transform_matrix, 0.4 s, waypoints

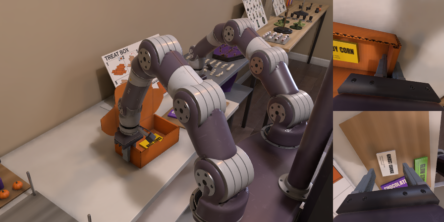R 534 -352 863, 0 0 -100, -100 -3 0, 77. L 476 108 824, 8 0 -100, -2 100 0, 13. Base. Camera -140 624 1526, 55 -64 -53, -74 -67 4
right matrix: 0.033 -0.999 -0.003 0.534 -0.999 -0.033 0.003 -0.352 -0.004 0.003 -1.000 0.863; gripper: 0.077
left matrix: -0.997 -0.021 0.076 0.476 -0.021 1.000 0.001 0.108 -0.076 -0.001 -0.997 0.824; gripper: 0.013
base: 0.000 0.000 0.000

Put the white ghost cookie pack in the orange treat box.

right matrix: 0.033 -0.999 -0.001 0.535 -0.999 -0.033 0.003 -0.350 -0.004 0.001 -1.000 0.822
left matrix: -0.997 -0.022 0.074 0.476 -0.022 1.000 -0.004 0.107 -0.074 -0.006 -0.997 0.823; gripper: 0.010
base: 0.000 -0.001 0.000
